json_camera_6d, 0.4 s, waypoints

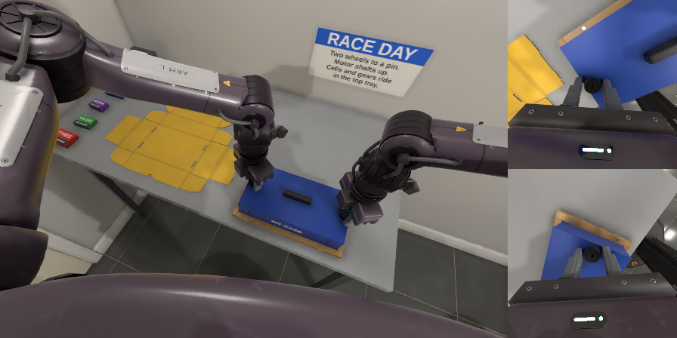R 235 115 597, 0 54 84, 10 83 -54, 34. L -2 33 650, 0 54 84, 55 70 -45, 34. Base. Head 7 57. Camera 649, 0 -54 -84
{"right": {"position": [0.235, 0.115, 0.597], "rotation": [0.995, -0.086, 0.058, 0.104, 0.835, -0.541], "gripper": 0.034}, "left": {"position": [-0.002, 0.033, 0.650], "rotation": [0.833, -0.466, 0.300, 0.554, 0.700, -0.451], "gripper": 0.034}, "base": [0.000, 0.000, 0.000], "head": [0.121, 0.994]}

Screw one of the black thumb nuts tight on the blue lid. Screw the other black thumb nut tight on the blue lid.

{"right": {"position": [0.235, 0.115, 0.597], "rotation": [0.561, -0.695, 0.450, 0.828, 0.472, -0.302], "gripper": 0.034}, "left": {"position": [-0.003, 0.034, 0.650], "rotation": [0.098, -0.834, 0.543, 0.995, 0.081, -0.054], "gripper": 0.034}, "base": [0.001, 0.000, 0.000], "head": [0.120, 0.994]}
